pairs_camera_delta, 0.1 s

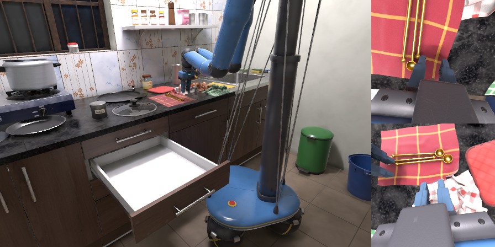R -14 -320 1526, -48 86 -14, -66 -26 71, 19. L 0 -217 1407, -7 87 49, 82 -24 53, 28. Base. Camera 1182, -4 -93 -37

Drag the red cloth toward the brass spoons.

L: position x=+19 y=+0 z=-12 rotation rx=+2.1 ry=-0.6 rz=+1.2 | base forward=+0 left=+0 turn_left=+0.0
